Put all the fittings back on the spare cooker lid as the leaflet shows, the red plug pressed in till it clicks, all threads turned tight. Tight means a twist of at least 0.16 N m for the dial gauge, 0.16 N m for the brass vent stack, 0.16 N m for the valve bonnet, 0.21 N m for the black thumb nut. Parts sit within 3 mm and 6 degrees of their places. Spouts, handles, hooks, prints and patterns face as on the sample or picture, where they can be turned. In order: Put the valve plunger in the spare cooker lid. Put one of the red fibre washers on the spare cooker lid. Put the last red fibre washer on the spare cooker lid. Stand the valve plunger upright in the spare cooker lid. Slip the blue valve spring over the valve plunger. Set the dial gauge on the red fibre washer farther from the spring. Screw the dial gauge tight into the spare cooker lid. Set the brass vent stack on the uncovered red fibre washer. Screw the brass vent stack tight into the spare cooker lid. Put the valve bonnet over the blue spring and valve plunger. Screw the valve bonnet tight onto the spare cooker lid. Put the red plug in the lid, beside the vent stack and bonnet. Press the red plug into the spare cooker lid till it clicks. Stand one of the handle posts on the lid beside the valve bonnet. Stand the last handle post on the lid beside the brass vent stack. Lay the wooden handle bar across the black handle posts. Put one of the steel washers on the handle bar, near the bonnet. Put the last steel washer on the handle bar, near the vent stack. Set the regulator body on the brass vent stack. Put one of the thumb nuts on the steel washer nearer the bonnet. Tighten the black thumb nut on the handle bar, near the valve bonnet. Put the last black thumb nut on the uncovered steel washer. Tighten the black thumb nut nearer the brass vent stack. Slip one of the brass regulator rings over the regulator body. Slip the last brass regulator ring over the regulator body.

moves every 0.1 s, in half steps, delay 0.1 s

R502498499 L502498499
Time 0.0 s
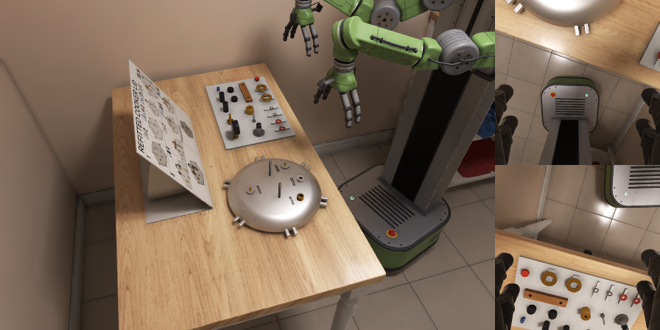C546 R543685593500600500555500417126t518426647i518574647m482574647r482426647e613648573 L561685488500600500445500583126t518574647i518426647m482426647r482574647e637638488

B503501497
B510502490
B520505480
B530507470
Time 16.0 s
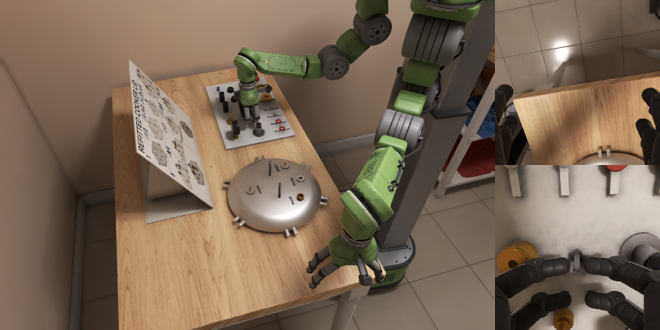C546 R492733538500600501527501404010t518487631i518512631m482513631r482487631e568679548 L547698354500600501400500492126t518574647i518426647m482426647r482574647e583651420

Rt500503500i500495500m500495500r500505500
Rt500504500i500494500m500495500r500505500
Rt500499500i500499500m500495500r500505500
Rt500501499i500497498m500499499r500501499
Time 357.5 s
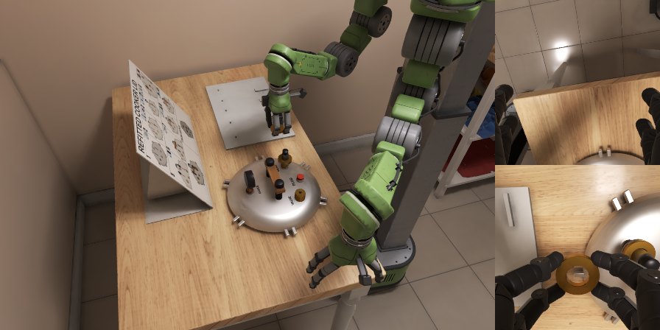C546 R518704484499600501527501404027t519479646i518521646m482522646r482479646e568669533 L547698354500600500400500492126t518574647i518426647m482426647r482574647e583656419

R521508423
R512514453
R506510479
hold
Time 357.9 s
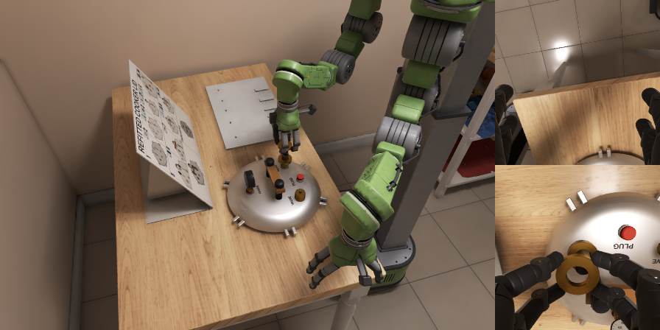C546 R521706469500600501527501404027t519479646i518521646m482522646r482479646e566671526 L547698354500600501400500492126t518574647i518426647m482426647r482574647e583656420

hold
hold
R502502502
R500506502
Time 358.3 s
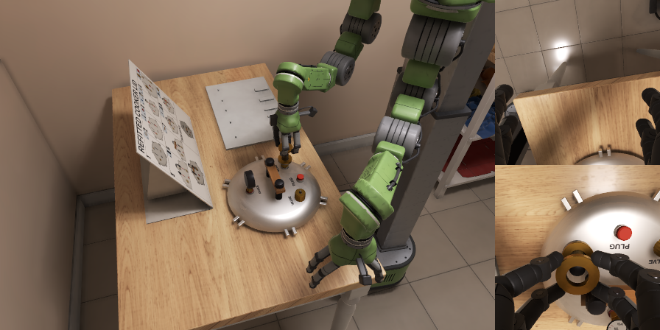C546 R522706469500600500527500404027t519479646i518521646m482522646r482479646e566672526 L547698354500600501400500492126t518574647i518426647m482426647r482574647e583656419

R500514502
R500522502e502510502
R502530502e503508506
R503534504e505508507
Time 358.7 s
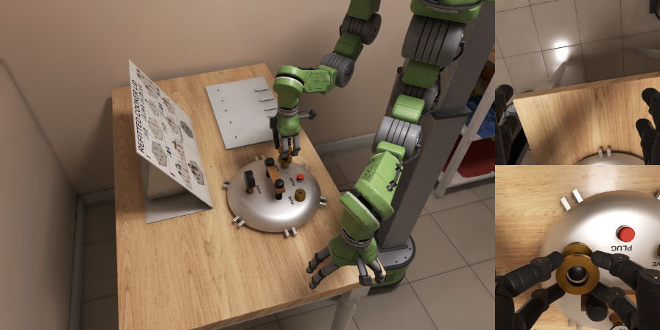C546 R521710469500600500527500404027t519479646i518521646m482522646r482479646e567674526 L547698354500600501400500492126t518574647i518426647m482426647r482574647e583656419

R503530504
R502522502
hold
hold
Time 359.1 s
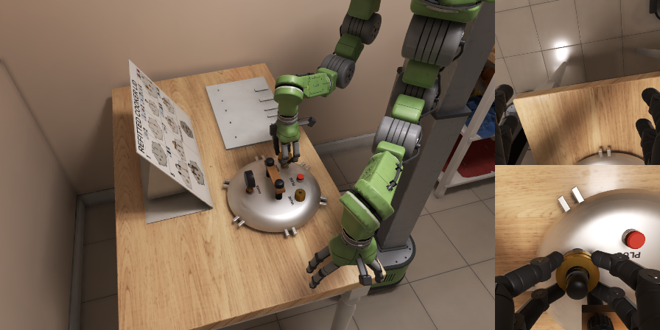C546 R522717469500600500527500404027t519479646i518521646m482522646r482479646e567675527 L547698354500600501400500492126t518574647i518426647m482426647r482574647e583656419

hold
R502500502i501485495m501488496r501513496
hold
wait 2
R501498504t500508498i501487496m501489497r501511497
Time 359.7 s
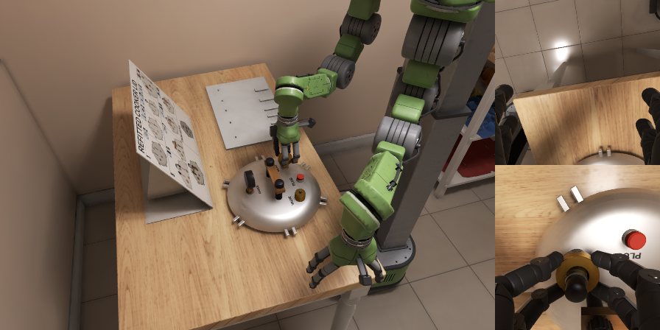C546 R522717469500600500527500404027t519479646i518521646m482522646r482479646e567676527 L547698354500600501400500492126t518574647i518426647m482426647r482574647e583656419

Rt500503499i500495499m500496499r500505499
R500496502t500499500i500501500m500501500r500499500
R502492502t500499500i500501500m500501500
R502480502t500498500i500502500m500502500r500498500
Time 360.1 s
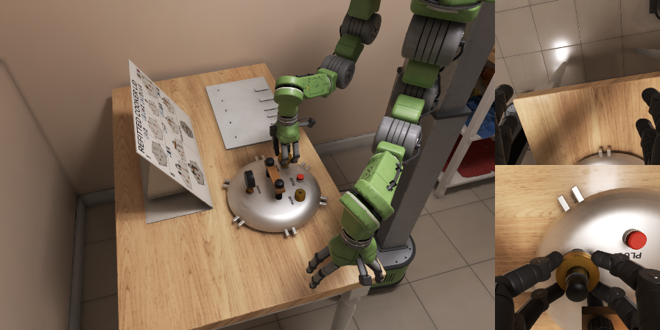C546 R521716469500600500527500404030t519477646i518523646m482523646r482477646e567675527 L547698354500600501400500492126t518574647i518426647m482426647r482574647e583656419

R501464506t500498500i500502500m500502500r500498500
R496446525t500496500i500504500m500504500r500495500
R493436552t500490500i500510500m500510500r500490500
R486444584t500487500i500513500m500513500r500487500
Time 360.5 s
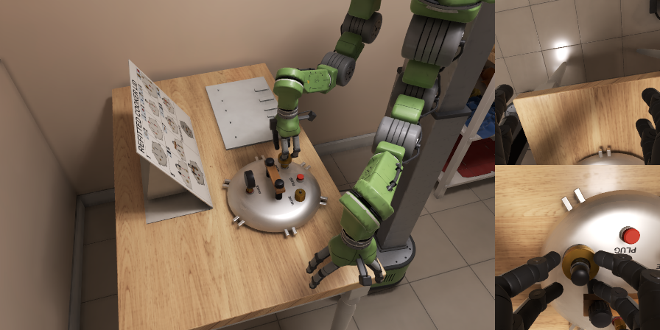C546 R521707472500600500527500404036t519474646i518526646m482526646r482474647e568670530 L547698354500600501400500492126t518574647i518426647m482426647r482574647e583656419

R482458605
R480468615
R480476615
R483486609
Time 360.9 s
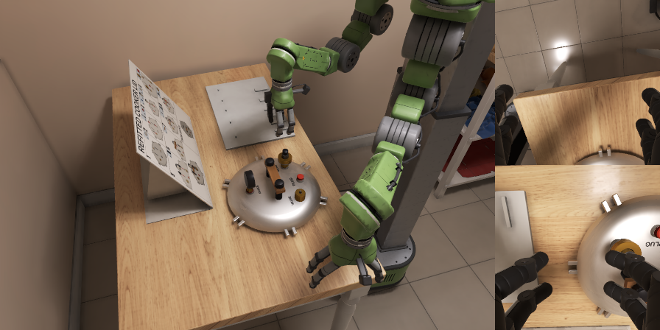C546 R517698494500600499527499404059t519462646i518537646m482537646r482463647e573664541 L547698354500600501400500492126t518574647i518426647m482426647r482574647e583656419

R485494598
R489504573
R492512548
R496510525
